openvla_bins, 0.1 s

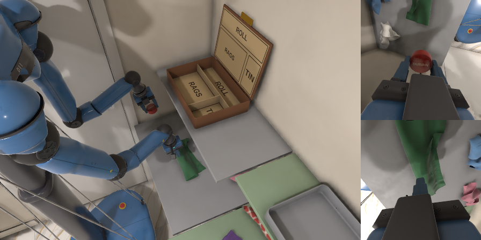R -13 180 1322, 27 57 78, 89 -45 1, 0. L -157 -67 1320, 29 55 78, -89 46 0, 54. Base. Camera 1196, -5 -65 -75

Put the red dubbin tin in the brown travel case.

128 130 127 129 129 127 54 131 121 115 133 137 120 138 128 128 128
